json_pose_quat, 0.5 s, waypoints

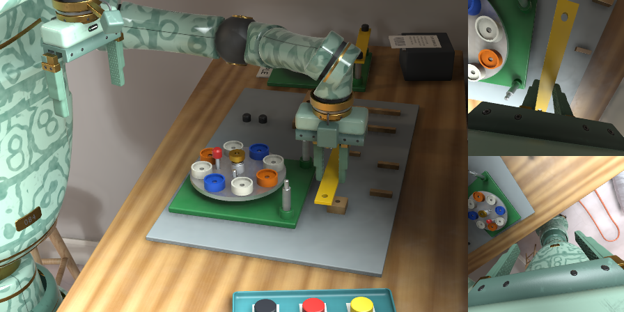R 349 12 294, 0 0 -100, 0 -100 0, 110. L 616 280 95, 0 3 -100, 95 31 1, 27. Base. Camera 1135 -722 794, -50 70 -51, 82 57 -4
{"right": {"position": [0.349, 0.012, 0.294], "rotation": [0.000, -1.000, 0.000, 0.001], "gripper": 0.110}, "left": {"position": [0.616, 0.280, 0.095], "rotation": [0.009, -0.587, -0.809, -0.014], "gripper": 0.027}, "base": [0.000, 0.000, 0.000]}

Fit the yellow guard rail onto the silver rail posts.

{"left": {"position": [0.547, 0.280, 0.121], "rotation": [0.002, -0.584, -0.811, -0.001], "gripper": 0.019}}
